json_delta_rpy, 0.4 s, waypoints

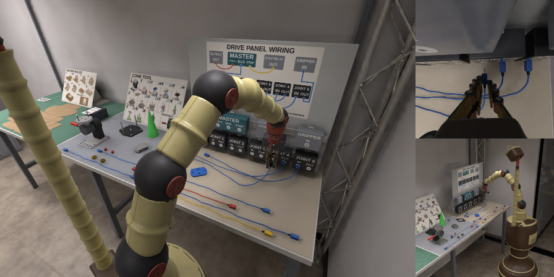R 724 1 79, 19 5 -98, 25 -97 0, 13. Base. Camera -60 -323 736, 62 58 -54, 67 -74 -3

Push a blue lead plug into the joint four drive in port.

{"arm": {"position": {"x": 4.9, "y": 0.7, "z": 0.5}, "grip": 0.00}}
